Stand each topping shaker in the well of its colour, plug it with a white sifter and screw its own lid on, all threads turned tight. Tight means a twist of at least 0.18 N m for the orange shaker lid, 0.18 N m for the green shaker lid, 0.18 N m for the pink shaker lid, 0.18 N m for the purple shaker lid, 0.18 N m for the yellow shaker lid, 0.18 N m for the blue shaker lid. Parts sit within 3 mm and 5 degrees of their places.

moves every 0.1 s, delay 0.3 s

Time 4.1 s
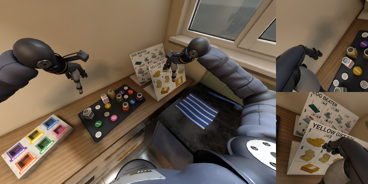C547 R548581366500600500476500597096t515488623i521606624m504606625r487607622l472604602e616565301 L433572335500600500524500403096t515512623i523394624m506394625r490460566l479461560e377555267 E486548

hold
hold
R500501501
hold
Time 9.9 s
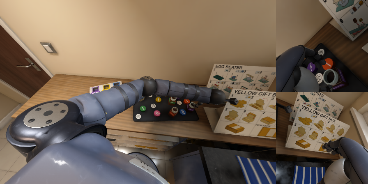C550 R626562248500600500555500584096t515488623i521606624m504606625r487607622l472604602e610533150 L597627338500600500475500403047t515484624i524422625m507422625r490460566l478461560e510574324 E534550

L500510499
L500513499
L500513500
L500510500e502502498
L500507500e501500499
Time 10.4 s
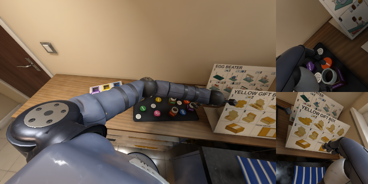C550 R626562248500600500555500584096t515488623i521606624m504606625r487607622l472604602e610533150 L597630337500600500475500403047t515484624i524422625m507422625r490460566l478461560e510575323 E534550

hold
hold
L500500500
hold
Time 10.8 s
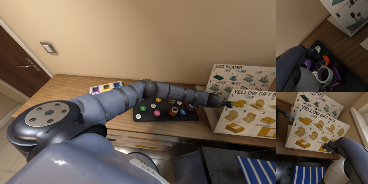C550 R626562248500600500555500584096t515488623i521606624m504606625r487607622l472604602e610533150 L597634337500600500476500403047t515484624i524422625m507422625r490460566l478461560e511576322 E534550

Lt500496500i500504500m500504500
Lt500495500i500505500
Li500505500m500504500
Lt500496500i500505500m500504500
Li500505500m500504500
Lt500497500i500505500m500504500
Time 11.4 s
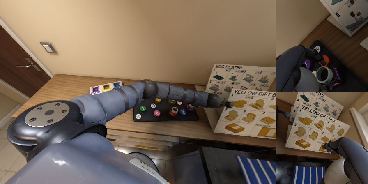C550 R626562248500600500555500584096t515488623i521606624m504606625r487607622l472604602e610533150 L597635337500600500475500403041t515481624i524425625m507425625r490460566l478461560e511576322 E534550

Lt500501500i501500500m499500500
Lt501494499i500502499m499502499r500500499l501500499
Lt501487498i499504499m500505499r500500497l501500497
Lt502483497i499508499m500507498
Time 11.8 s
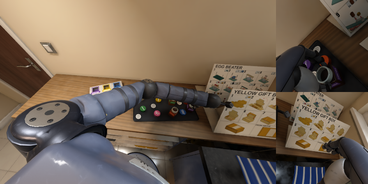C550 R626562248500600500555500584096t515488623i521606624m504606625r487607622l472604602e610533150 L597635337500600500475500403035t515479624i524431625m507429625r490460566l478461560e511576322 E534550

L499499500i499507499m500508498r500500497l501500497
L499490500500499500500t501484497i499509498m499510497r500500497l501500498
L498478501500498500500i499510497l500500498
L493465502500496500500r500500497l500500498e497483511
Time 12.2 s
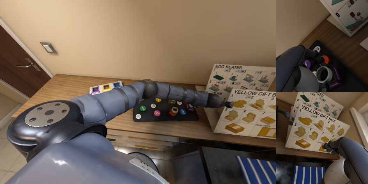C550 R626562248500600500555500584096t515488623i521606624m504606625r487607622l472604602e610533150 L597634338500600500475500403032t515477624i524431625m506429625r490460563l479461557e511576322 E534550

L485457503500495500500t501484496l500500498e492472519
R499499500 L471456507500495500500r500499497l500499498e481473526
L457461511499495500500e468481530
L446475513499495500500e458492530
